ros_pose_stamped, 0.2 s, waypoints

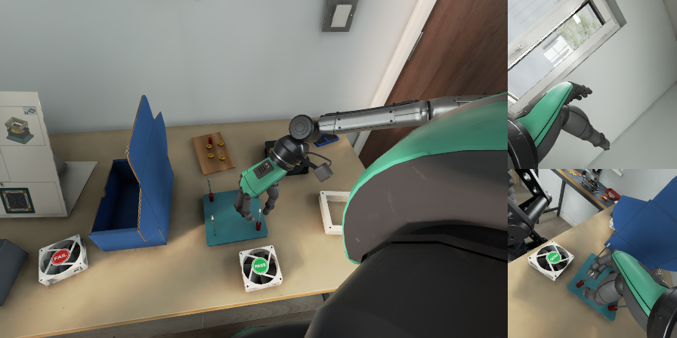R 310 -266 68, -13 7 -99, 32 95 2, 23, tips 15 28 124, 23 66 126, 7 66 125, -10 40 66, -22 39 59. L 407 436 742, 99 -7 15, -3 -96 -27, 96, tips 15 12 123, 21 -106 124, 4 -106 125, -13 -107 122, -28 -104 102. Base. Head -39 46. Camera 88 -51 568, 50 -44 -75, -63 -78 4
right_pose: {position: {x: 0.3103, y: -0.2660, z: 0.0677}, orientation: {x: -0.159, y: -0.985, z: -0.023, w: 0.070}}
right_gripper: {position: 0.0234}
right_thumb: {thumb_x: 0.0152, thumb_y: 0.0275, thumb_z: 0.1245}
right_index: {index_x: 0.0233, index_y: 0.0660, index_z: 0.1256}
right_middle: {middle_x: 0.0066, middle_y: 0.0658, middle_z: 0.1255}
right_ring: {ring_x: -0.0096, ring_y: 0.0405, ring_z: 0.0659}
right_little: {little_x: -0.0216, little_y: 0.0394, little_z: 0.0595}
left_pose: {position: {x: 0.4066, y: 0.4358, z: 0.7422}, orientation: {x: -0.644, y: 0.114, z: -0.753, w: 0.077}}
left_gripper: {position: 0.0960}
left_thumb: {thumb_x: 0.0151, thumb_y: 0.0120, thumb_z: 0.1231}
left_index: {index_x: 0.0211, index_y: -0.1057, index_z: 0.1242}
left_middle: {middle_x: 0.0040, middle_y: -0.1062, middle_z: 0.1253}
left_ring: {ring_x: -0.0126, ring_y: -0.1069, ring_z: 0.1215}
left_little: {little_x: -0.0281, little_y: -0.1044, little_z: 0.1022}
base: {forward: 0.0000, left: 0.0000, turn_left: 0.000}
head: {pan: -0.678, tilt: 0.799}

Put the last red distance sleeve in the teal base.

right_pose: {position: {x: 0.3799, y: -0.2849, z: 0.1251}, orientation: {x: -0.348, y: -0.935, z: -0.032, w: 0.064}}
right_gripper: {position: 0.0239}
right_thumb: {thumb_x: 0.0153, thumb_y: 0.0270, thumb_z: 0.1248}
right_index: {index_x: 0.0234, index_y: 0.0652, index_z: 0.1256}
right_middle: {middle_x: 0.0066, middle_y: 0.0665, middle_z: 0.1257}
right_ring: {ring_x: -0.0096, ring_y: 0.0405, ring_z: 0.0661}
right_little: {little_x: -0.0214, little_y: 0.0395, little_z: 0.0595}
left_pose: {position: {x: 0.4073, y: 0.4363, z: 0.7418}, orientation: {x: -0.642, y: 0.114, z: -0.754, w: 0.079}}
base: {forward: 0.0002, left: -0.0002, turn_left: 0.000}
